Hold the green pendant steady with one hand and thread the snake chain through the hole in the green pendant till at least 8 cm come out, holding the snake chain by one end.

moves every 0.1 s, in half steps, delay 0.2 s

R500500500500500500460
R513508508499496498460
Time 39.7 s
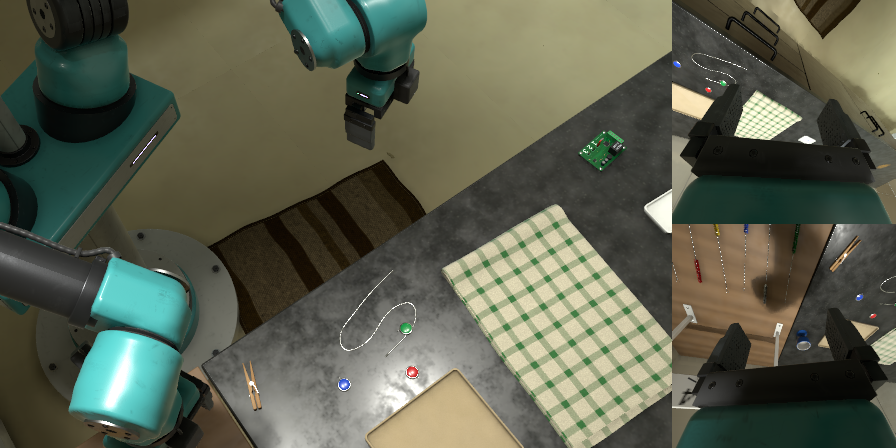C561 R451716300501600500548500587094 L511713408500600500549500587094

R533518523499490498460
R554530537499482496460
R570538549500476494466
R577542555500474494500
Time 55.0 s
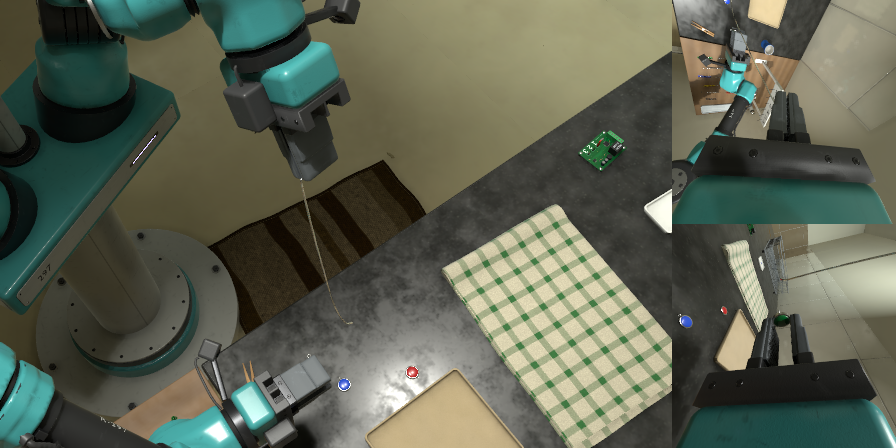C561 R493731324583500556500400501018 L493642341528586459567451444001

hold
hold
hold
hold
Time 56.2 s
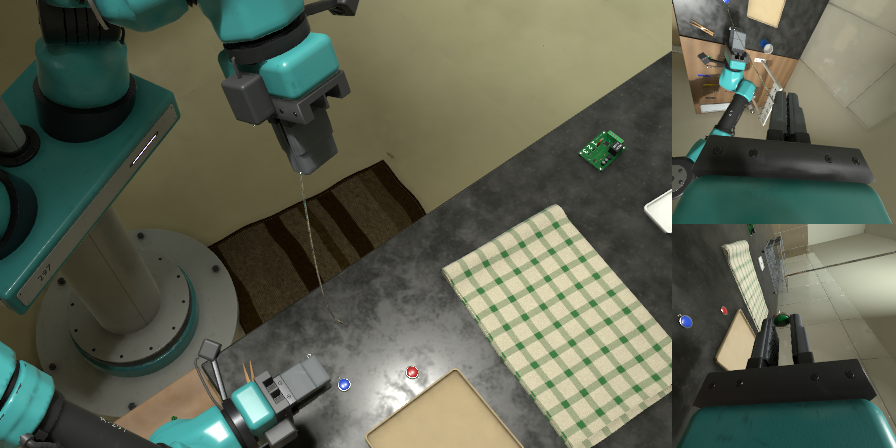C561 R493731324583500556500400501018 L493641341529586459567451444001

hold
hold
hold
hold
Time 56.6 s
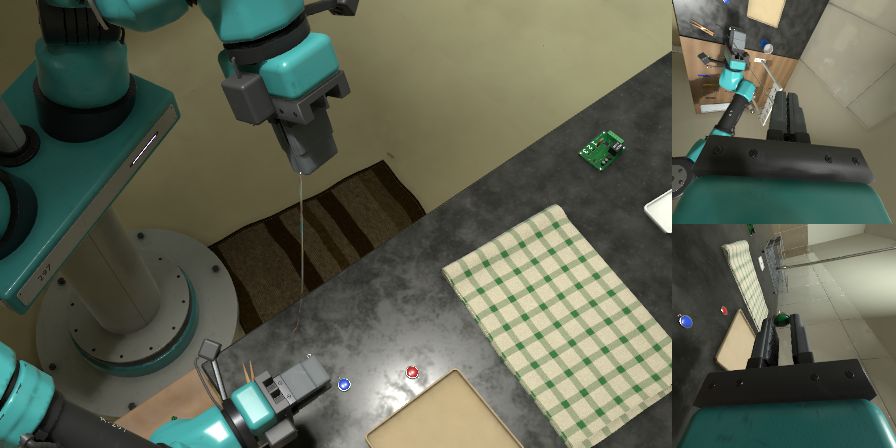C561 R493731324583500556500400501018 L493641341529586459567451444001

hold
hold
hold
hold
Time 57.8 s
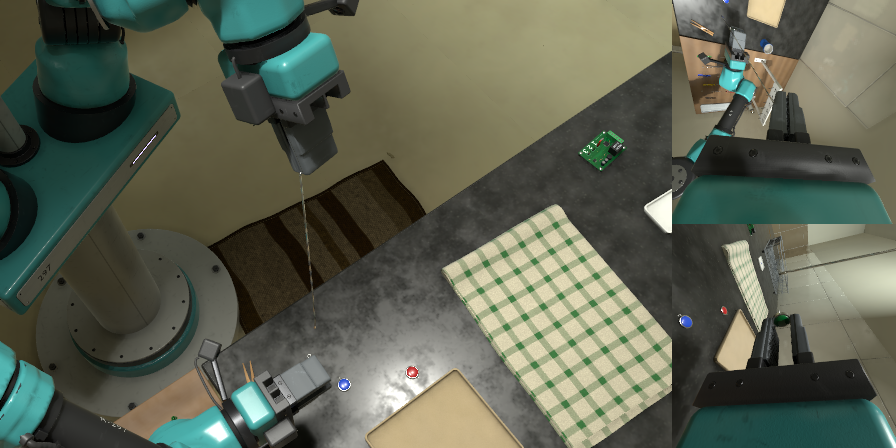C561 R493731324583500556500400501018 L493641341529586459567451444001

hold
hold
hold
hold
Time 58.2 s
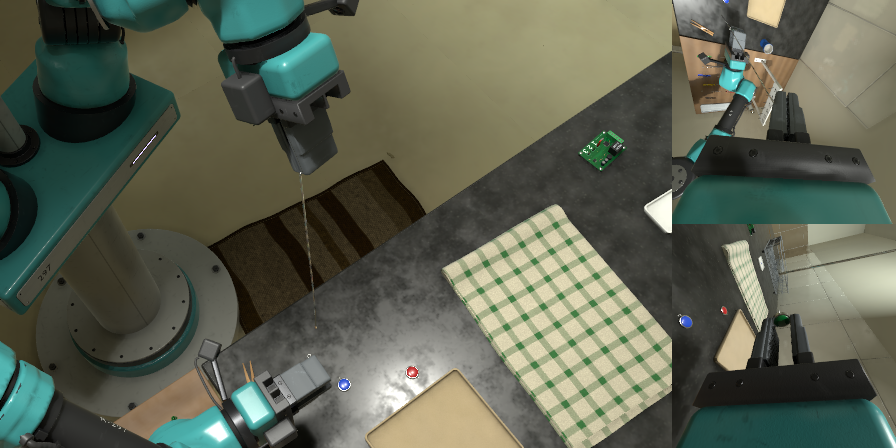C561 R493731324583500556500400501018 L493641341529586459567451444001

hold
hold
hold
hold
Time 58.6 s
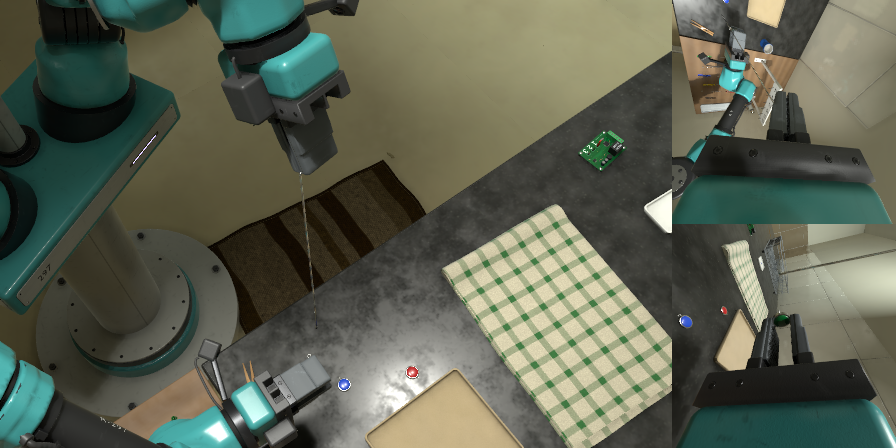C561 R493731324583500556500400501018 L493641341529586459567451444001

hold
hold
hold
hold
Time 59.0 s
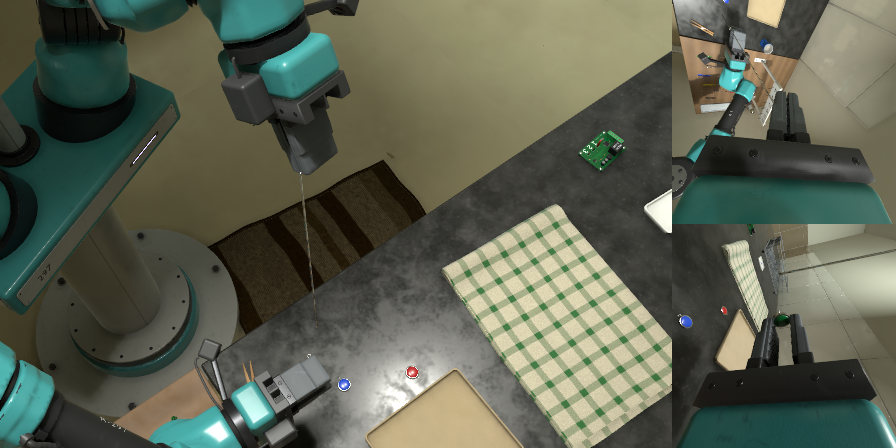C561 R493731324583500556500400501018 L493641341529586459567451444001

hold
hold
hold
hold
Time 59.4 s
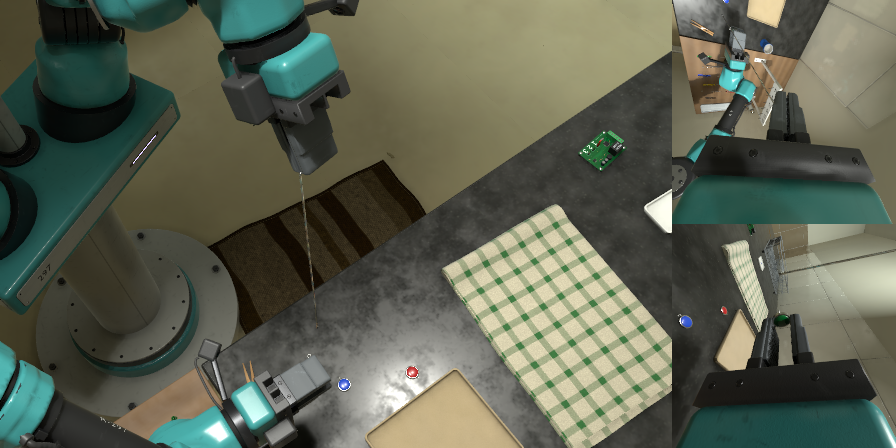C561 R493731324583500556500400501018 L493641341529586459567451444001

hold
hold
hold
hold
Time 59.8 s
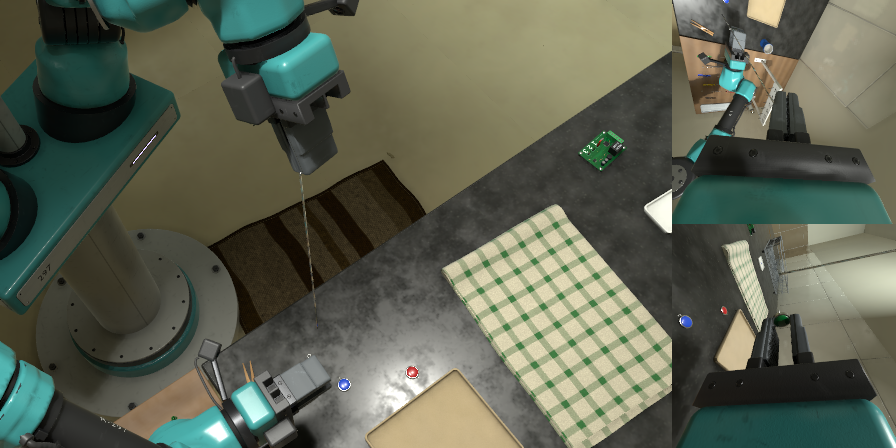C561 R493731324583500556500400501018 L493641341529586459567451444001

hold
hold
hold
hold
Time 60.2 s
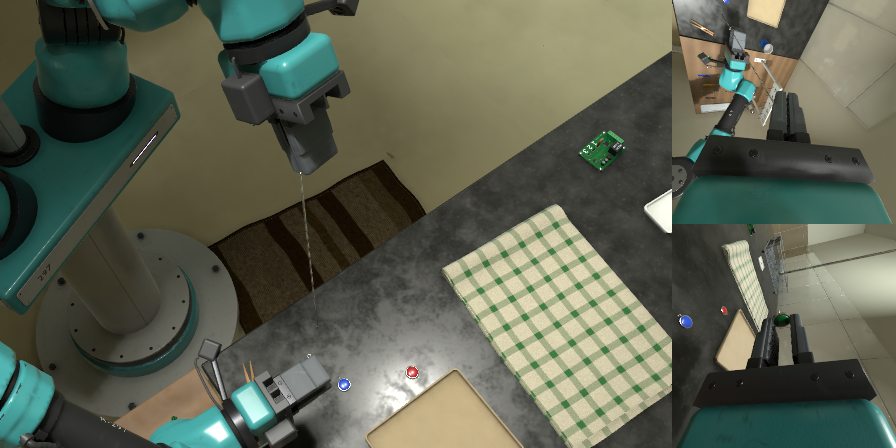C561 R493731324583500556500400501018 L493641341529586459567451444001

hold
hold
hold
hold
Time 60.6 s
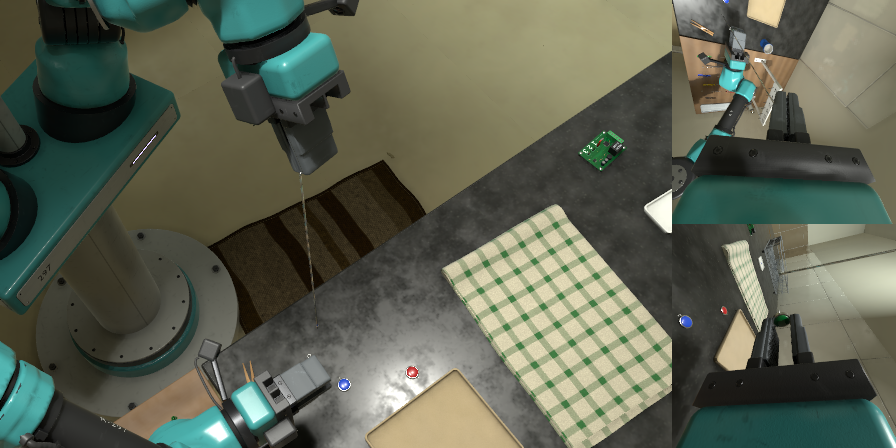C561 R493731324583500556500400501018 L493641341529586459567451444001

hold
hold
hold
hold
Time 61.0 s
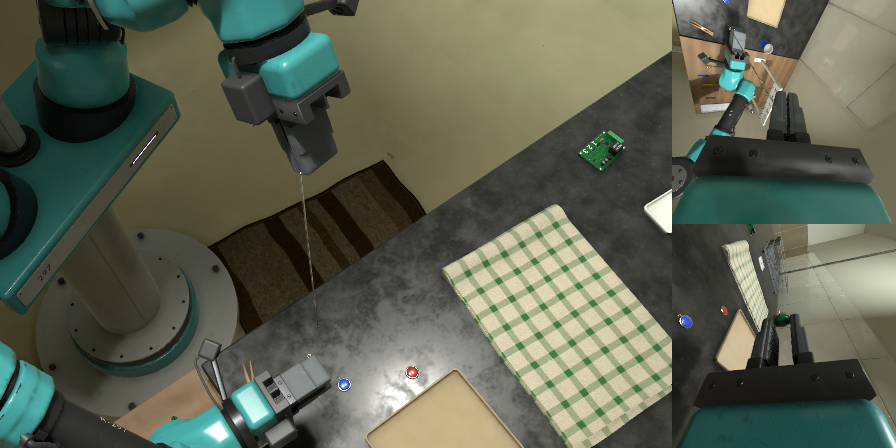C561 R493731324583500556500400501018 L493641341529586459567451444001

hold
hold
hold
hold
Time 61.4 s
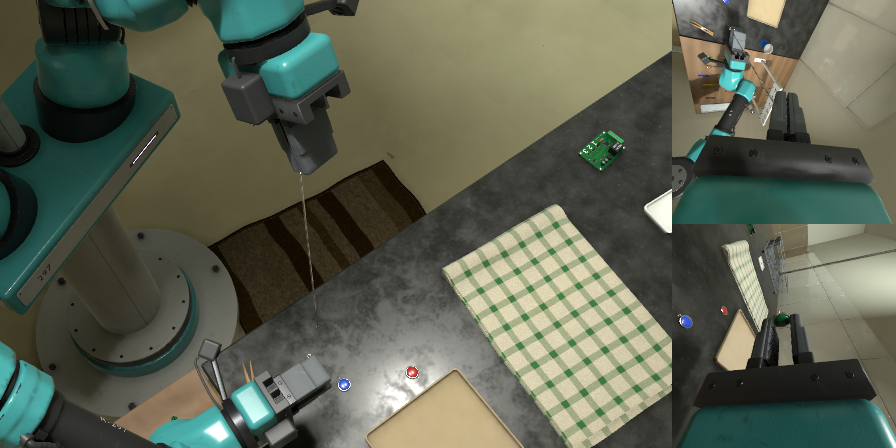C561 R493731324583500556500400501018 L493641341529586459567451444001

hold
hold
hold
hold
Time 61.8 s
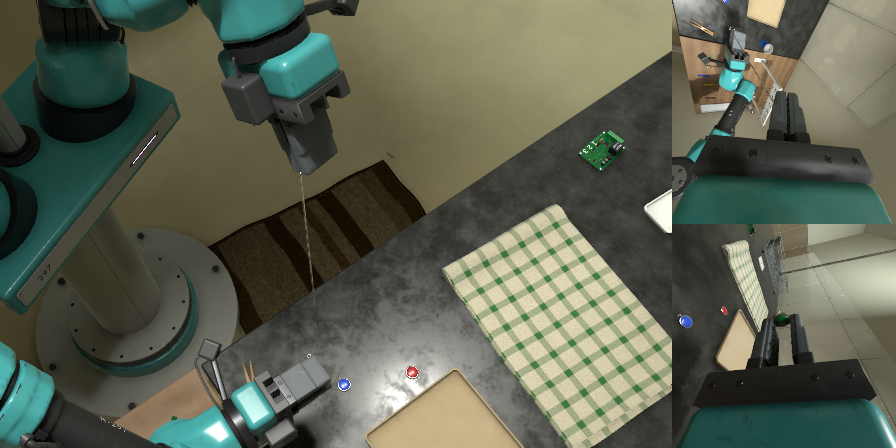C561 R493731324583500556500400501018 L493641341529586459567451444001

hold
hold
hold
hold
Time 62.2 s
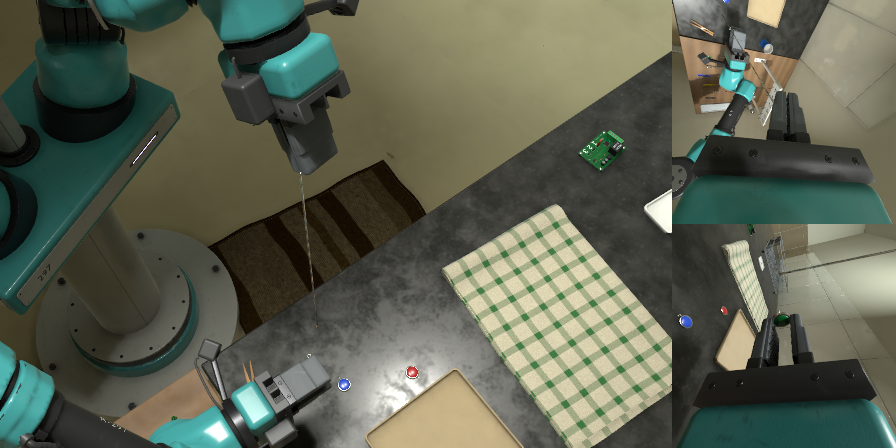C561 R493731324583500556500400501018 L493641341529586459567451444001

hold
hold
hold
hold
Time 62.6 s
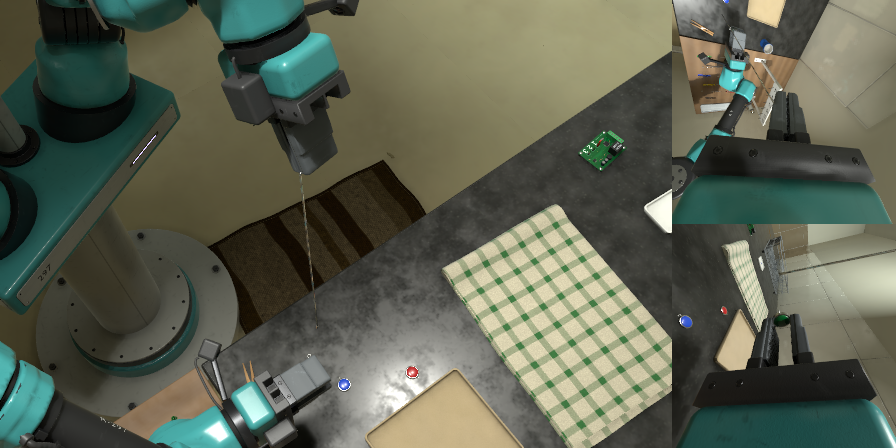C561 R493731324583500556500400501018 L493641341529586459567451444001

R502500508
R505500515
R505500522
R506500525
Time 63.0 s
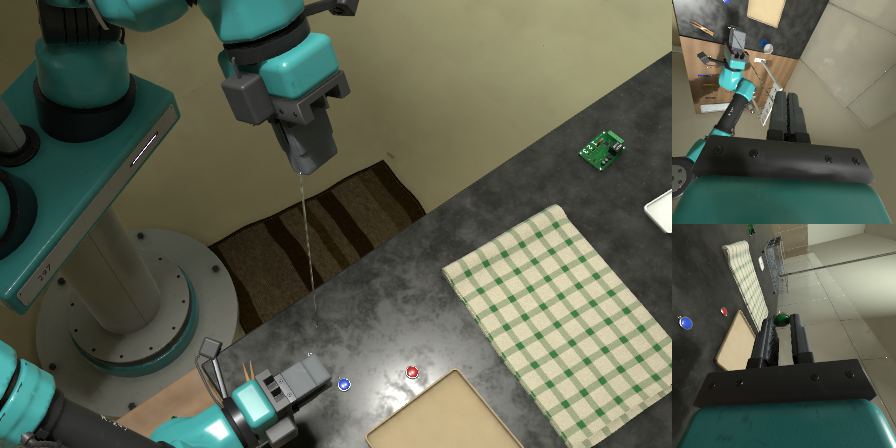C561 R493731325583500556500400501018 L493641341529586459567451444001

R507500529
R509500527
R507500521
R504500513
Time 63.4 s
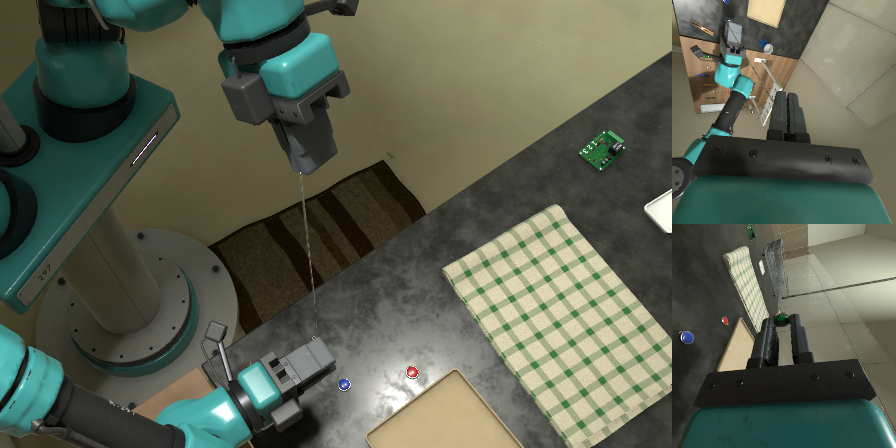C561 R494731331583500556500400501018 L493641341529586459567451444001

hold
R501500502
hold
hold
